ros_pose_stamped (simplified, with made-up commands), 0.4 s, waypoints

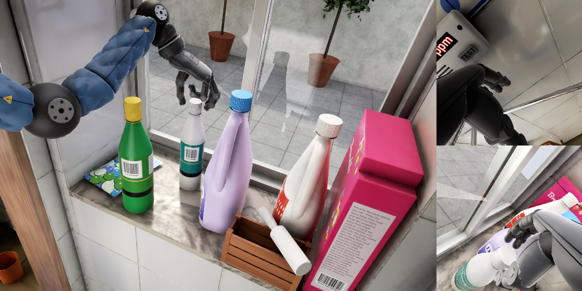R 598 -494 291, 0 0 -100, 31 -95 0, 49, tips 16 14 123, 26 79 125, 6 79 124, -13 40 66. L 478 251 477, 0 0 -100, -100 0 0, 96, tips 17 13 122, 29 -106 123, 6 -107 125, -18 -107 121. Camera -23 -793 630, 78 28 -56, 40 -91 11
right_pose: {position: {x: 0.5981, y: -0.4944, z: 0.2908}, orientation: {x: -0.987, y: -0.159, z: -0.001, w: 0.001}}
right_gripper: {position: 0.0485}
right_thumb: {thumb_x: 0.0161, thumb_y: 0.0142, thumb_z: 0.1232}
right_index: {index_x: 0.0265, index_y: 0.0792, index_z: 0.1246}
right_middle: {middle_x: 0.0056, middle_y: 0.0791, middle_z: 0.1242}
right_ring: {ring_x: -0.0131, ring_y: 0.0405, ring_z: 0.0660}
left_pose: {position: {x: 0.4778, y: 0.2506, z: 0.4771}, orientation: {x: 0.707, y: -0.707, z: -0.001, w: 0.001}}
left_gripper: {position: 0.0960}
left_thumb: {thumb_x: 0.0169, thumb_y: 0.0127, thumb_z: 0.1220}
left_index: {index_x: 0.0291, index_y: -0.1060, index_z: 0.1235}
left_middle: {middle_x: 0.0056, middle_y: -0.1069, middle_z: 0.1246}
left_ring: {ring_x: -0.0180, ring_y: -0.1070, ring_z: 0.1210}

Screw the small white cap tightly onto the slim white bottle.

right_pose: {position: {x: 0.5984, y: -0.4941, z: 0.3202}, orientation: {x: -0.987, y: -0.159, z: -0.001, w: 0.001}}
right_gripper: {position: 0.0471}
right_thumb: {thumb_x: 0.0164, thumb_y: 0.0144, thumb_z: 0.1233}
right_index: {index_x: 0.0264, index_y: 0.0785, index_z: 0.1245}
right_middle: {middle_x: 0.0056, middle_y: 0.0792, middle_z: 0.1245}
right_ring: {ring_x: -0.0132, ring_y: 0.0402, ring_z: 0.0664}
left_pose: {position: {x: 0.4780, y: 0.2508, z: 0.4767}, orientation: {x: 0.707, y: -0.707, z: 0.000, w: 0.001}}
